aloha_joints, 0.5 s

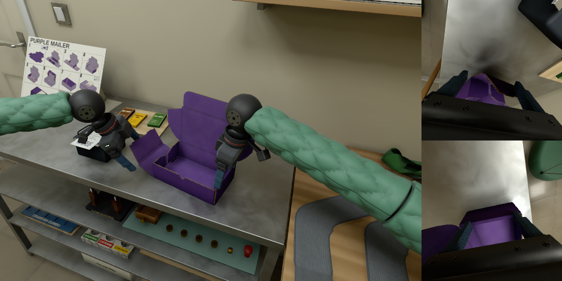R joints 93 32 -82 101 96 -91 -12, 764 -12 77, 2 14 -99, -99 13 0, 90. L joints 103 65 -98 115 96 -62 -23, 753 284 64, 31 -37 -88, 92 33 19, 101. Torso joints 469. Base. Camera 242 -136 563, 78 26 -57, 35 -94 5
[1.799, 1.127, -1.704, 2.001, 1.679, -1.089, -0.401, 0.92, 1.620, 0.550, -1.428, 1.765, 1.668, -1.584, -0.217, 0.82, 0.469, 0.000, 0.000, 0.000]

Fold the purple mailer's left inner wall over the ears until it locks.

[1.841, 1.101, -1.729, 2.126, 1.392, -1.052, -0.190, 0.92, 1.641, 0.497, -1.482, 1.730, 1.649, -1.666, -0.194, 0.82, 0.469, 0.000, 0.000, 0.001]
